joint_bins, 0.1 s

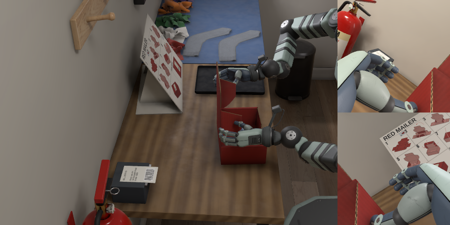R joints 51 55 85 125 -54 42 -55, 524 -125 182, 64 75 -14, 76 -65 1, 56, tips 12 1 104, 18 69 105, 3 70 105, -10 70 102. L joints 64 60 67 125 -58 39 -47, 523 157 180, 65 -75 -13, -76 -65 -1, 55, tips 12 -2 104, 17 -69 106, 3 -69 106, -10 -69 102. Torso joints 714. Base. Camera 634 1405 1105, 5 -82 -57, -100 -3 -5

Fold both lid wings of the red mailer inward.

136 133 127 123 149 113 146 228 128 128 128 128 128 128 128 128 128 128 128 128 137 132 126 122 149 111 146 227 128 128 128 128 128 128 128 128 128 128 128 128 128 128 128 128
